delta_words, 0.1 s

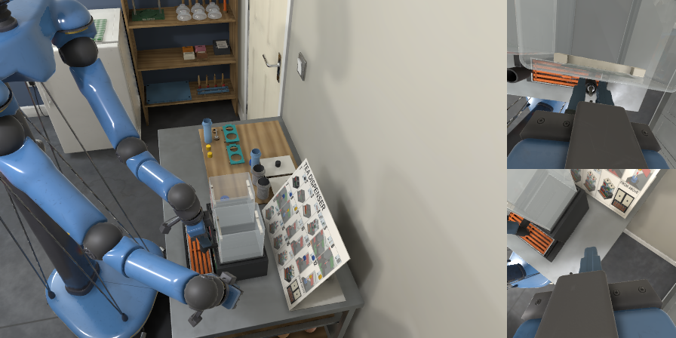R -26 994 537, 31 82 48, 84 0 -54, 0. L -123 1025 725, 23 97 5, 21 0 -98, 22. Base. Camera 1194, 2 70 72, 100 -3 0

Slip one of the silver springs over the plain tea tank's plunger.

R right 0 open 1 L left 1 up 8 B500500500
